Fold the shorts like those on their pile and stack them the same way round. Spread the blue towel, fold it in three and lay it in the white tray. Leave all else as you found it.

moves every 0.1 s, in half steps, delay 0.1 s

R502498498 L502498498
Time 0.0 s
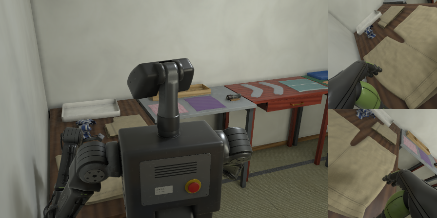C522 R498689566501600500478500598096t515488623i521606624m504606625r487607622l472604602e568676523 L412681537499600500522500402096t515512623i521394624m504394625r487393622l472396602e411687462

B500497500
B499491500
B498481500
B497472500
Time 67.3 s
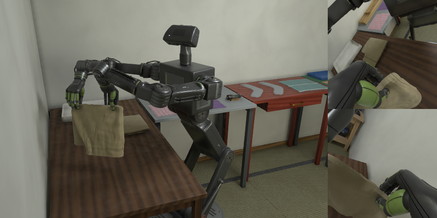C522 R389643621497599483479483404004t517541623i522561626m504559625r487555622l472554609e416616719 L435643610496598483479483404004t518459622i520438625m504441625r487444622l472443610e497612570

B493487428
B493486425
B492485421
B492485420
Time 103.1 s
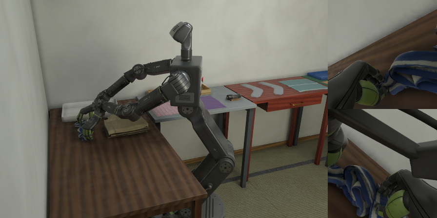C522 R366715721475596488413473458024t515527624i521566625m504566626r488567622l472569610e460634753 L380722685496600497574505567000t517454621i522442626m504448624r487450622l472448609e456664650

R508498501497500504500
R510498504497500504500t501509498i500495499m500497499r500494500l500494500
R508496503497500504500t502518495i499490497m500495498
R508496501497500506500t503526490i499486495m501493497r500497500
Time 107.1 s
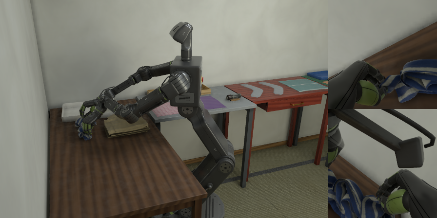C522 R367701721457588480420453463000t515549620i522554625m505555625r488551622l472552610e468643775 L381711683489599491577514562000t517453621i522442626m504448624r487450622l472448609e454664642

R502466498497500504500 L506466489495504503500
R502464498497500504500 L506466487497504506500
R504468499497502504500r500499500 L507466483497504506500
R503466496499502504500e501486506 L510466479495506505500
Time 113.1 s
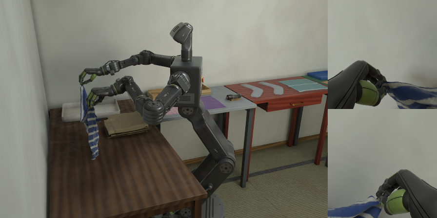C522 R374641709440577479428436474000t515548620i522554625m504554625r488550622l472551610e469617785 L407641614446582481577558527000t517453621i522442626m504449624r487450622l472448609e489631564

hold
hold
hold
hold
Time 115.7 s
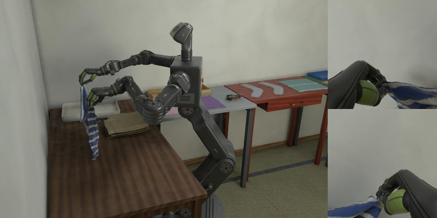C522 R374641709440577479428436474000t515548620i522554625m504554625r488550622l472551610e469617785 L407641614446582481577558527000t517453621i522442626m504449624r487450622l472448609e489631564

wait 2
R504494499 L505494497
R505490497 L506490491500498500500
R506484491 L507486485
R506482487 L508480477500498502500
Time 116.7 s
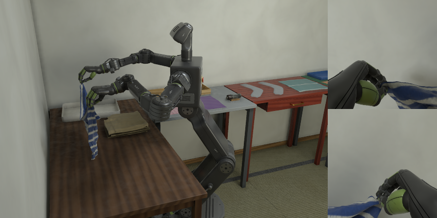C522 R375636704439577479428436474000t515548620i522554625m504554625r488550622l472551610e468614783 L409636606445581480576558529000t517453621i522442626m504449624r487450622l472448609e497625560

R508486477 L513484462
R508490479 L515488462500498500500
R510492475 L515492462498496500500
R511496473e491492480 L515496460
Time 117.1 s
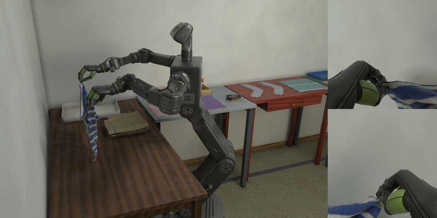C522 R376634698440577479428436474000t515548620i522554625m504554625r488550622l472551610e466613779 L412634597445581479575559530000t517453621i522442626m504449624r487450622l472448609e508617558

R513498470 L518498456500498502500
R515496462 L519496450
R517496458 L519496447
R518498456 L522496445
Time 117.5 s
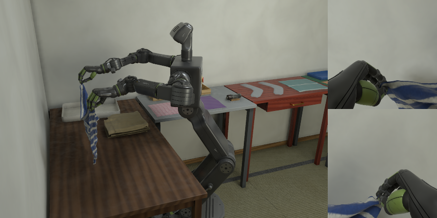C522 R378634691440577479428436474000t515548620i522554625m504554625r488550622l472551610e465612775 L415634587445581478575559530000t517453621i522442626m504449624r487450622l472448609e520608558

R518500452 L522496443500498502500
R519498450 L522496441
R519498448e488496461 L523496439
R521498449498500500500e489494459 L523496439500498502500
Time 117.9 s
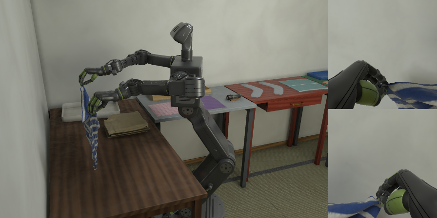C522 R382634680440577479428436474000t515548620i522554625m504554625r488550622l472551610e462613768 L419634574445580477574560531000t517453621i522442626m504449624r487450622l472448609e533601560

R521496449 L522496441
R519498448 L522498443
R519498450 L522496443498498500500
R520498453 L522496445498498502500
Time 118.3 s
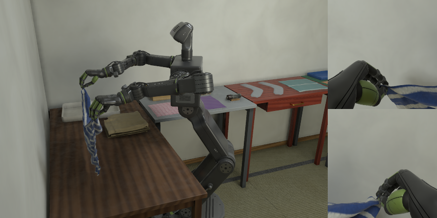C522 R386634668440577478428436474000t515548620i522554625m504554625r488550622l472551610e460612759 L424634560445580477573560531000t517453621i522442626m504449624r487450622l472448609e542597563

R520498455 L521496451500498502500
R517498458e495496457 L520496453
R515498462e497494459 L517496458
R514496468e498494463 L514496464498498502500
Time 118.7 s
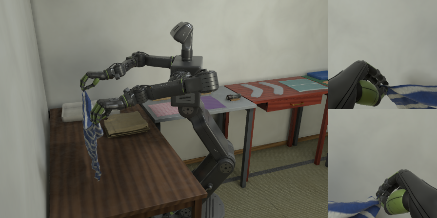C522 R389634658440577478428436474000t515548620i522554625m504554625r488550622l472551610e458613750 L428634549444580476573561532000t517453621i522442626m504449624r487450622l472448609e547596565

R513498474 L513498472
R512496480 L512496476
R509496485 L509496483500498500500
R506496491 L506498491
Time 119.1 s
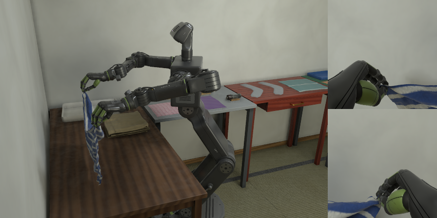C522 R391634652440577478428436474000t515548620i522554625m504554625r488550622l472551610e458612745 L430634542444579475572561532000t517453621i522442626m504449624r487450622l472448609e549596566

hold
L502496500500500502500
hold
R504498503 L504496503
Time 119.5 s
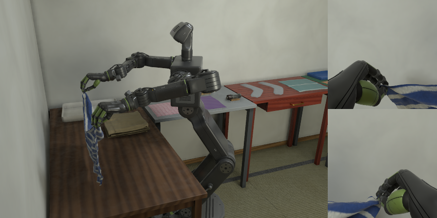C522 R392634651440577478428436474000t515548620i522554625m504554625r488550622l472551610e458612743 L430634541444579475572562533000t517453621i522442626m504449624r487450622l472448609e550596566

hold
hold
hold
hold
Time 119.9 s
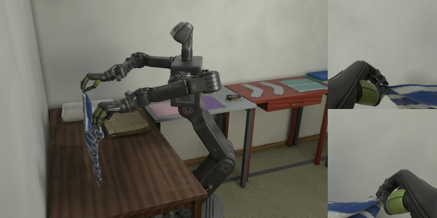C522 R392634651440577478428436474000t515548620i522554625m504554625r488550622l472551610e458612743 L430634542444579475572562533000t517453621i522442626m504449624r487450622l472448609e550597566

hold
hold
hold
hold
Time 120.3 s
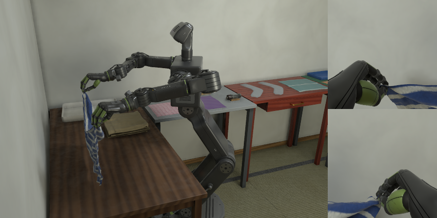C522 R392634651440577478428436474000t515548620i522554625m504554625r488550622l472551610e458612743 L430634542444579475572562533000t517453621i522442626m504449624r487450622l472448609e550597566

R501496504 L499496504
R499496508500502500500 L497496508 B499501502
R498498514 L492498511500502500500 B498501503
R497498516500502500500 L489498514 B497502505
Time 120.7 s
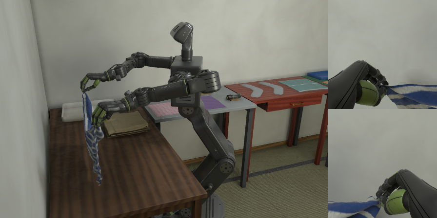C522 R391634651440577479428436474000t515548620i522554625m504554625r488550622l472551610e458612743 L430634542444579474572562533000t517453621i522442626m504449624r487450622l472448609e550597566

R495496519500502500500 L485496518500502500500 B496503506
R492496525500504500500 L480496523500504500500 B495504508
R489498531 L476498524 B494504509
R488498534500504500500 L471498527500504500500 B494505510
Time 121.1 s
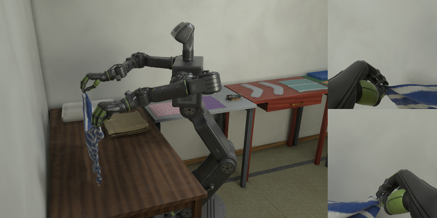C522 R392634651440577479427436474000t515548620i522554625m504554625r488550622l472551610e459612743 L430634542444579475572561533000t517453621i522442626m504449624r487450622l472448609e550597563

R485498538500504500500e501494518 L468496533500504500500 B493505511
R482498544500506500500 L463496536500506502500 B492506512
R482496546500506500500 L461498540500506502500 B491506514
R481496550500506502500 L458496541500506500500 B491507515
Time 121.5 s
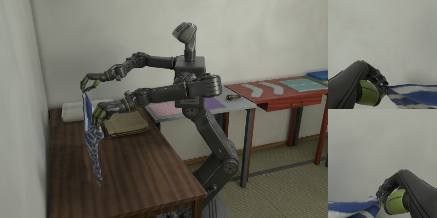C522 R391634652440577479427436474000t515548620i522554625m504554625r488550622l472551610e460612743 L430634542444579475572562532000t517453621i522442626m504449624r487450622l472448609e550599558

R479496551500506502500 L454496545500506500500 B490507516
R476498557500508500500 L451496548500506500500 B489508517
R476498559500508500500e503494529 L449498550500508502500 B489508518
R475496563500508500500 L446498552500508502500 B489509518
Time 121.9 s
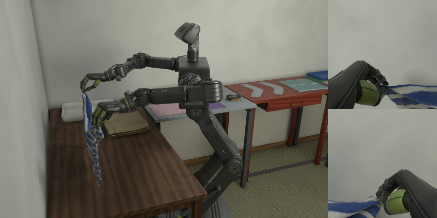C522 R391634652440577479427436474000t515548620i522554625m504554625r488550622l472551610e461613742 L430634542444579475572561533000t517453621i522442626m504449624r487450622l472448609e550602551

R473496562500506500500 L444496553500508500500 B488509519
R473498564500508500500 L441496557500508500500 B487509520
R472498568500508500500 L439496558500508500500 B487509521
R472496570500508500500e507498540 L439496558500508502500 B487510521
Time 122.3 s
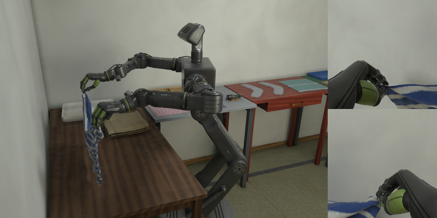C522 R391634651440577479428436474000t515548620i522554625m504554625r488550622l472551610e463613742 L430634542444579475572561533000t517453621i522442626m504449624r487450622l472448609e550611544

R469496572500510500500e508496538 L439498560500508502500 B486510521
R470496570500510500500e506498534 L437498560500508502500 B486510522
R472498570500508500500e508504538 L437498560500510500500 B486510522
R469496574500508502500e508504538 L436496564498510500500 B486510522
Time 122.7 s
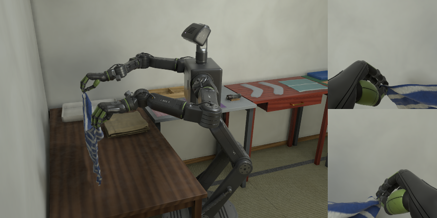C522 R392634651440577479427436474000t515548620i522554625m504554625r488550622l472551610e466613740 L430634542444579475571562533000t517453621i522442626m504449624r487450622l472448609e547623538

R469498574500510502500e508500536 L436496564500508500500e411554523 B486510522
R469498572500510500500 L436496562500508502500e416546526 B486510522
R470498570500508500500 L437500560500510502500 B486510521
R472494568500508500500 L439496558500508502500 B487510521
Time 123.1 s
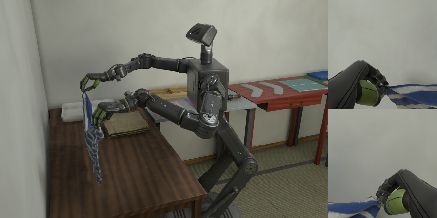C522 R391634652440577479428436474000t515548620i522554625m504554625r488550622l472551610e470613739 L430634542444579475572562533000t517453621i522442626m504449624r487450622l472448609e544634537

R472496568500508500500 L441496559500508500500 B487510521
R470498566500508500500 L439496556500508500500 B487509520
R473498564500508500500e509500530 L442498555500508500500 B487509519
R475496565498508500500e508494526 L446496556498508502500 B488509519
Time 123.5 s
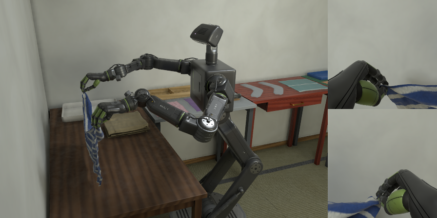C522 R392634651440577479428436474000t515548620i522554625m504554625r488550622l472551610e474614737 L430634542444579475572561533000t517453621i522442626m504449624r487450622l472448609e543639539

R475498563500508500500 L448496552498508502500 B489508519
R476498555500508500500 L451498548500508500500 B489508518
R477496553500506502500 L451494546500506500500 B490508516
R477498553500506502500 L456496545500506502500 B490507515
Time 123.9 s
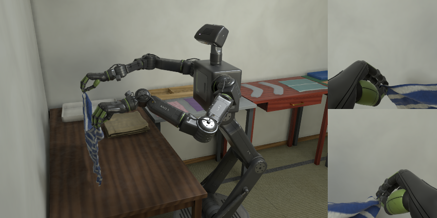C522 R392634651440577479427436474000t515548620i522554625m504554625r488550622l472551610e477613735 L430634541444579475572561533000t517453621i522442626m504449624r487450622l472448609e543640541

R480496547500506500500 L459498540500506502500 B491506514
R482498544500506500500 L463498538500504500500 B491506513
R485496540500506500500 L466494535500504500500 B492506512
R486498536e504494511 L470496531500504500500 B493505511
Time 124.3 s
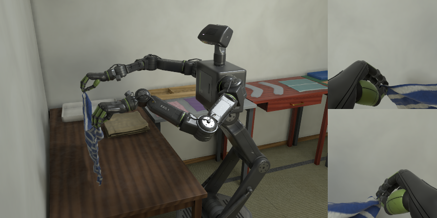C522 R392634651440577479428436474000t515548620i522554625m504554625r488550622l472551610e480614733 L430634542444579474572561533000t517453621i522442626m504449624r487450622l472448609e544641543

R489498531500504500500 L475498526500504502500 B495504510
R489498527 L478498523500504502500 B495504508
R490498523500502500500 L480498519e482492513 B496503507
R495496517 L487498516500502500500 B497503505
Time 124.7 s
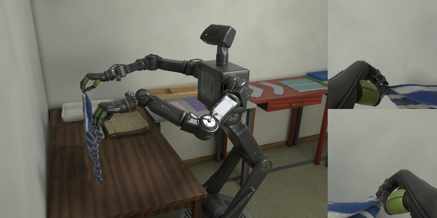C522 R391634651440577479428436474000t515548620i522554625m504554625r488550622l472551610e481613732 L430634542444579474571562533000t517453621i522442626m504449624r487450622l472448609e545640545

R498498514500502502500 L492496511 B497502504
R498498510 L495498507 B498501503
hold
hold
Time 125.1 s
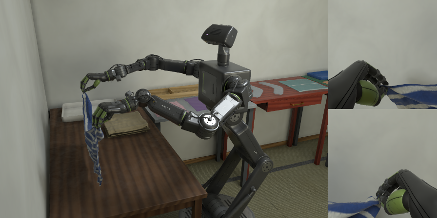C522 R392634651439577478428436474000t515548620i522554625m504554625r488550622l472551610e482614732 L431634541444579474571562533000t517453621i522442626m504449624r487450622l472448609e546639546

hold
hold
hold
hold
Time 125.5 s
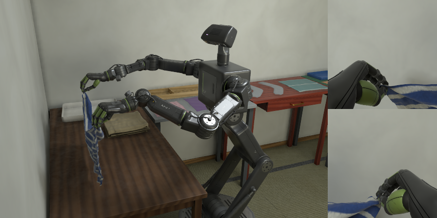C522 R391634651440577478428436474000t515548620i522554625m504554625r488550622l472551610e482614732 L431634542444579474571562533000t517453621i522442626m504449624r487450622l472448609e546639546

hold
hold
hold
hold
hold
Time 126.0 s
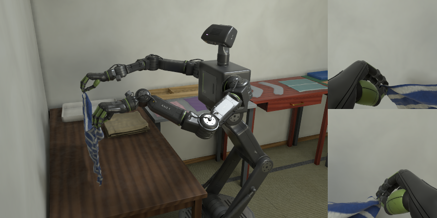C522 R392634651439577478428436474000t515548620i522554625m504554625r488550622l472551610e482614732 L431634541444579474571562533000t517453621i522442626m504449624r487450622l472448609e546639546

hold
R502502502 L502500498500502500500
R499506504500500498500 L503504494
R497512506 L502512488500502500500
R495518507 L502518486500504500500
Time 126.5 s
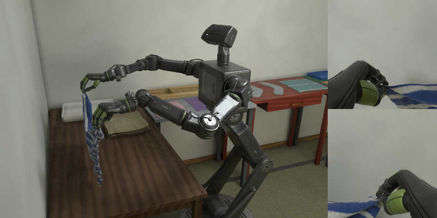C522 R391635651440577479428436474000t515548620i522554625m504554625r488550622l472551610e482614732 L431634541444579474572562532000t517453621i522442626m504449624r487450622l472448609e546639545

R492524509500500498500 L501524482
R492528509 L501526480500502500500
R493530507 L501526482500504500500
R492530509500502498500 L503526484
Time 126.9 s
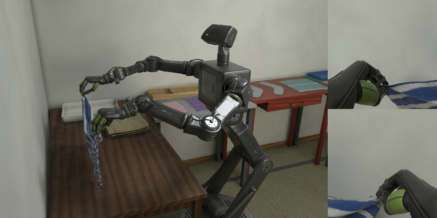C522 R389640653441578479427437473000t515548620i522554625m504554625r488550622l472551610e482616732 L430640537444579476573561531000t517453621i522442626m504449624r487450622l472448609e548641545

R495526507 L502528488500502500500
R499526504 L503524494500504500500
R507524505500500498500 L510520500
R517520507 L517520505
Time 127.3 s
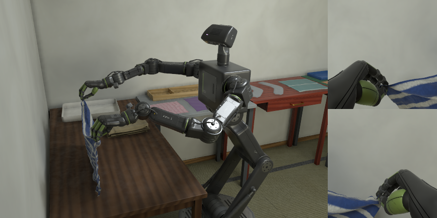C522 R388647654442579479426438474000t515548620i522554625m504554625r488550622l472551610e482620731 L430646535443579477574561529000t517453621i522442626m504449624r487450622l472448609e550643544

R531518511500500498500e505504517 L529520509500500498500
R540518513 L540520513
R546518516500500498500 L548518516502500498500
R550520517 L550520519
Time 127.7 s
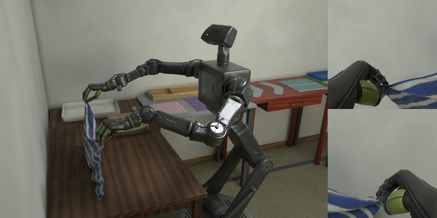C522 R393652656443579480425439474000t515548620i522554625m504554625r488550622l472551610e483622736 L436651536444580478574561529000t517453621i522442626m504449624r487450622l472448609e555647542

R548522516502500498500 L548520516500500498500e535510486
R546524516501500496500 L546524516501500496500e535508486
R544524516501500496500 L544524516501500496500e530508489
R542526515501500496500 L542526513501500496500
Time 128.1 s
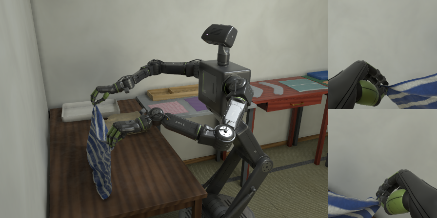C522 R403657660444581480424441473000t515548620i522554625m504554625r488550622l472551610e486624743 L446656540445581478575559529000t517453621i522442626m504449624r487450622l472448609e563650539

R540526515503500496500 L540526513503500496500
R540528513503500496500 L540528513503500496500
R540530513501500496500 L540528515501500496500
R540530515501500496500e513506520 L540530513501500496500
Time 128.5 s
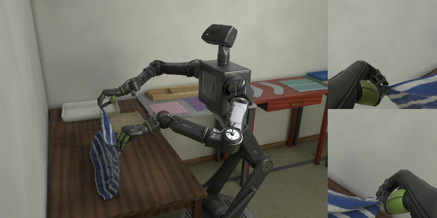C522 R412663663446582481423443472000t515548620i522554625m504554625r488550622l472551610e489627748 L454662543447582479577557530000t517453621i522442626m504449624r487450622l472448609e571653537

R540530515501500496500e510504514 L540532513503500496500
R538530513501500496500 L540532513503500496500
R540534513 L540530515501500496500
R540534515503500496500 L540532515501500496500
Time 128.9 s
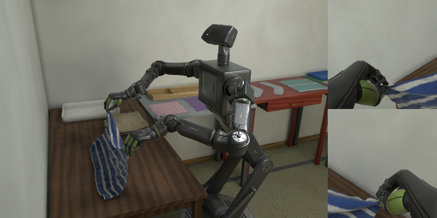C522 R420670666449584481421445472000t515549620i522554625m504554625r488550622l472551610e492629752 L463669546449584480578555531000t517453621i522442626m504449624r487450622l472448609e578655536

R540534515 L540534515
R540534513 L540536513
R540538513 L542538513
R540538513 L542538513e533504498
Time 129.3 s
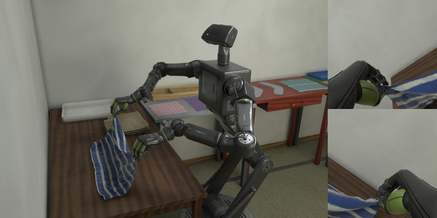C522 R429678669450585482420447472000t515549620i522554625m504554625r488550622l472551610e495632756 L471677549450585481579553531000t517453621i522442626m504449624r487450622l472448609e585657535

R540540515 L540538513e531502497
R540540515 L540538515
R540540513e511512508 L540540515
R540538513 L540538513
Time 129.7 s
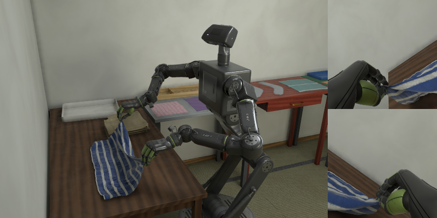C522 R437687672450585482420447472000t515549620i522554625m504554625r488550622l472551610e499636759 L480686552450585481579553531000t517453621i522442626m504449624r487450622l472448609e593658535

R540536513 L540536513
R540536515 L542536513
R540534515500500502500 L542534513
R542534513 L542534513498500502500
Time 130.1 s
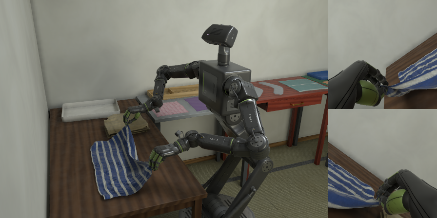C522 R446695675450585482420447472000t515549620i522554625m504554625r488550622l472551610e501639761 L488694555450585481579553531000t517453621i522442626m504449624r487450622l472448609e600659536

R540532515497500504500 L540532515
R540532515 L540532515499500504500
R542532515499500504500e510514504 L542530513499500504500
R542530513499500504500 L542530513497500504500
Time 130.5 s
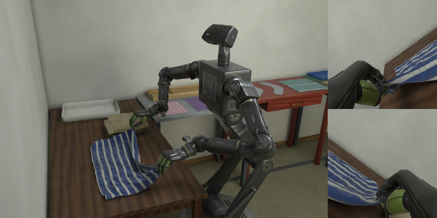C522 R454703678448584481421445472000t515549620i522554625m504554625r488550622l472551610e505643763 L497702558449583480578555530000t517453621i522442626m504449624r487450622l472448609e607661538

R540528513499500504500 L540528513e523500506
R540528513499500504500 L540528515499500504500e523498506
R540526513 L540524515
R540524515500500502500 L540524513500500502500
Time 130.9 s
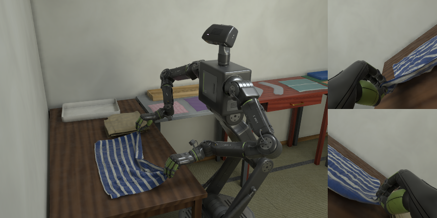C522 R463709681446582481423442472000t515548620i522554625m504554625r488550622l472551610e507646763 L505708561446582479576558530000t517453621i522442626m504449624r487450622l472448609e613661540

R540522515497500504500 L542520513497500504500
R540520515497500506500 L542520513497500504500
R544520516 L544520516499500504500
R544518516499500504500 L544520516499500504500
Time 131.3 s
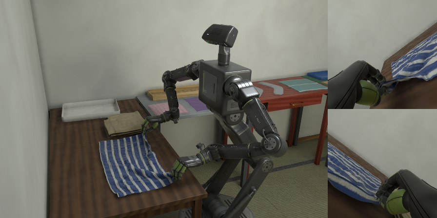C522 R472714684444580480425440473000t515548620i522554625m504554625r488550622l472551610e510650764 L514713564444580478575560529000t516453621i522442626m504449624r487450622l472448609e618661541

R540516513499500506500 L542518513497498506500
R536516512e505514497 L536514512
R527512509497500504500 L527510511499500504500
R517506505497500504500 L517508507499502504500
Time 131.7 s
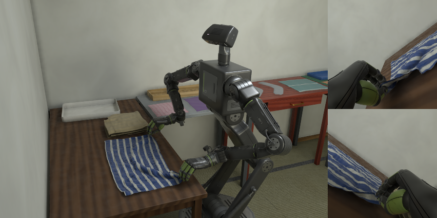C522 R480718687441578479427437474000t515548620i522554625m504554625r488550622l472551610e513653765 L523717567442578477572563529000t516453621i522442626m504449624r487450622l472448609e623661543

L510504504
R502500500
hold
hold
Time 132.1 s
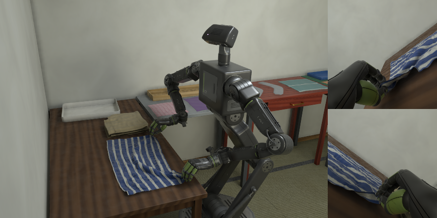C522 R483719688440577478428436474000t515548620i522554625m504554625r488550622l472551610e513654765 L525718568440577477572564528000t516453621i522442626m504449624r487450622l472448609e625661544

hold
hold
R498500500 L496500497
hold
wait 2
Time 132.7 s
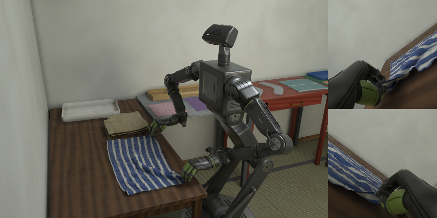C522 R482719688440577478428436474000t515548620i522554625m504554625r488550622l472551610e513654765 L525718568440577477572564528000t516453621i522442626m504449624r487450622l472448609e625661544

R500498500 L503498496
R500496500 L505496493
R502494498 L506494487500502500500
R502494498 L507492483
R502494500 L510492479500502500500
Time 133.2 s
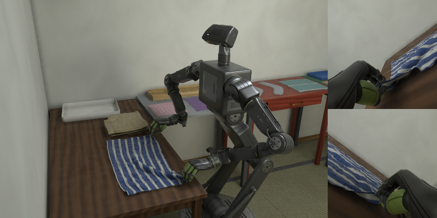C522 R483719688440577478428436474000t515548620i522554625m504554625r488550622l472551610e513654765 L526718566440577477572564527000t516453621i522442626m504449624r487450622l472448609e625659543

R504494501 L512492478500502500500
R504494499500500502500 L512494478500502500500e495470483
R504496499 L510496479500502502500
R504498499 L509498481498502502500
